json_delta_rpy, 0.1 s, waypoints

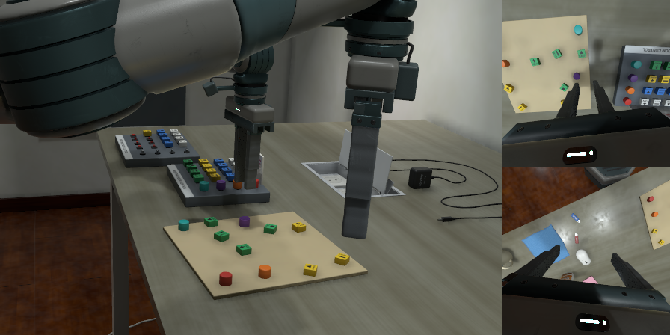R 674 -341 283, 0 0 -100, 29 96 0, 128. L 595 262 97, 0 0 -100, -41 91 0, 34. Base. Camera 491 -1001 534, 9 95 -31, 100 -7 5

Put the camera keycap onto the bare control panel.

{"right": {"position": {"x": -0.4, "y": 0.9, "z": -0.1}, "rotation": {"roll": 0.2, "pitch": -0.1, "yaw": 0.0}}, "left": {"position": {"x": 18.2, "y": -47.5, "z": 2.0}, "rotation": {"roll": -0.1, "pitch": -0.1, "yaw": 8.9}}, "base": {"forward": -0.8, "left": 0.2, "turn_left": 0.0}}
